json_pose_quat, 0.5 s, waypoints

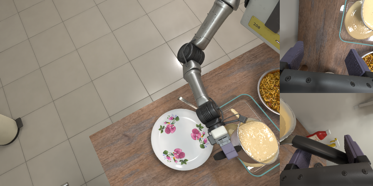R 573 253 257, 26 97 -4, 28 -3 96, 74. L 305 489 283, 37 6 -93, -19 -97 -14, 94. Camera 818 185 1178, -14 -35 -93, -78 62 -11
{"right": {"position": [0.573, 0.253, 0.257], "rotation": [0.008, -0.194, -0.695, -0.692], "gripper": 0.074}, "left": {"position": [0.305, 0.489, 0.283], "rotation": [0.051, -0.976, 0.106, -0.182], "gripper": 0.094}}

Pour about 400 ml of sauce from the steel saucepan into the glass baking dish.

{"right": {"position": [0.602, 0.246, 0.199], "rotation": [0.145, -0.314, -0.647, -0.680], "gripper": 0.072}, "left": {"position": [0.305, 0.490, 0.284], "rotation": [0.052, -0.976, 0.106, -0.182]}}
